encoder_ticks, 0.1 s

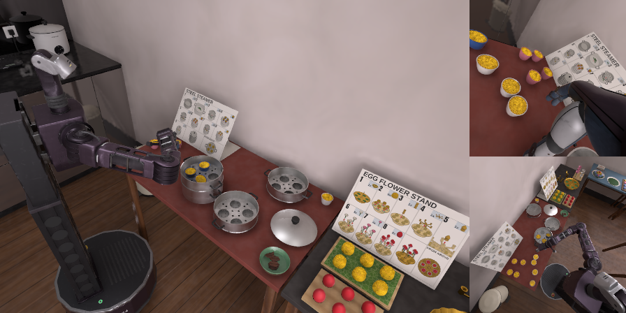R joints 80 50 -94 123 64 -49 22, 430 -57 163, 0 -1 -100, 54 84 0, 78, tips 13 -6 104, 20 85 105, 5 85 105, -9 34 54, -18 33 49. Torso joints 648. Base. Camera 20 -1142 1044, 47 64 -61, 83 -56 4
2955,2621,975,3445,2779,1494,2298,78,13,-6,104,20,85,105,5,85,105,-9,34,54,-18,33,49,648,0,0,2048

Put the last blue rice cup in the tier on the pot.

2925,2540,980,3474,2698,1454,2386,79,13,-6,104,20,85,105,5,85,105,-9,34,56,-18,33,50,648,0,0,2048
